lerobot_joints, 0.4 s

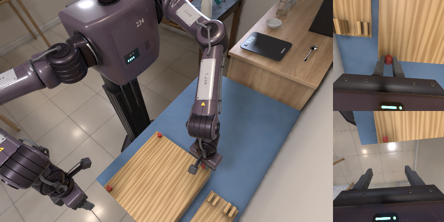R joints 79 109 -86 122 -83 0 13, 278 -474 219, 0 0 -100, 100 1 0, 81. L joints 88 -14 -116 53 -68 13 -110, 508 -95 120, 0 0 -100, -100 -1 0, 19. Torso joints 802. Base. Camera 653 -364 901, -45 39 -80, 75 65 -10
{"right_j1.pos": 79.4, "right_j2.pos": 108.7, "right_j3.pos": -85.6, "right_j4.pos": 121.6, "right_j5.pos": -83.4, "right_j6.pos": 0.0, "right_j7.pos": 12.7, "right_grip.pos": 74, "left_j1.pos": 87.7, "left_j2.pos": -13.8, "left_j3.pos": -115.6, "left_j4.pos": 52.9, "left_j5.pos": -67.9, "left_j6.pos": 12.9, "left_j7.pos": -109.7, "left_grip.pos": 17, "t1.pos": 802.0, "forward.pos": 0.0, "left.pos": 0.0, "turn_left.pos": 0.0}

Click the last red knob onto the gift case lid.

{"right_j1.pos": 79.4, "right_j2.pos": 108.7, "right_j3.pos": -85.6, "right_j4.pos": 121.6, "right_j5.pos": -83.4, "right_j6.pos": 0.0, "right_j7.pos": 12.7, "right_grip.pos": 74, "left_j1.pos": 87.4, "left_j2.pos": -14.0, "left_j3.pos": -115.9, "left_j4.pos": 52.4, "left_j5.pos": -67.7, "left_j6.pos": 13.0, "left_j7.pos": -109.9, "left_grip.pos": 0, "t1.pos": 802.0, "forward.pos": -0.1, "left.pos": 0.0, "turn_left.pos": 0.0}
